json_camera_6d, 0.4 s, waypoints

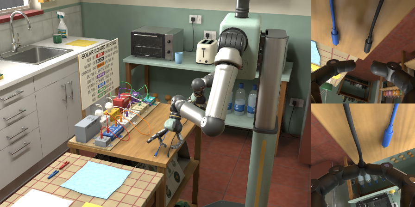R 271 30 2366, 11 59 80, -82 -40 41, 6, tips 0 -14 128, 23 90 138, 0 10 131, -23 91 138. L 62 221 1868, -22 97 -13, 97 22 -1, 20, tips 0 20 129, 23 -102 129, 0 -18 131, -23 -102 129. Base. Camera 947, 1 -93 -37
{"right": {"position": [0.271, 0.030, 2.366], "rotation": [-0.561, 0.702, -0.440, -0.820, -0.398, 0.411], "gripper": 0.006, "thumb": [0.000, -0.014, 0.128], "index": [0.023, 0.090, 0.138], "middle": [0.000, 0.010, 0.131], "ring": [-0.023, 0.091, 0.138]}, "left": {"position": [0.062, 0.221, 1.868], "rotation": [-0.022, 0.132, 0.991, 0.975, 0.224, -0.008], "gripper": 0.020, "thumb": [0.000, 0.020, 0.129], "index": [0.023, -0.102, 0.129], "middle": [0.000, -0.018, 0.131], "ring": [-0.023, -0.102, 0.129]}, "base": [0.000, 0.000, 0.000]}

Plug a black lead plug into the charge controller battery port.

{"right": {"position": [0.272, 0.030, 2.366], "rotation": [-0.561, 0.702, -0.440, -0.820, -0.398, 0.411], "gripper": 0.002, "thumb": [0.000, -0.013, 0.128], "index": [0.023, 0.091, 0.138], "middle": [0.000, 0.008, 0.130], "ring": [-0.023, 0.091, 0.138]}, "left": {"position": [0.059, 0.260, 1.882], "rotation": [-0.007, 0.125, 0.992, 0.973, 0.229, -0.022], "gripper": 0.020, "thumb": [0.000, 0.019, 0.129], "index": [0.023, -0.102, 0.129], "middle": [0.000, -0.018, 0.131], "ring": [-0.023, -0.102, 0.129]}, "base": [0.000, 0.000, 0.000]}
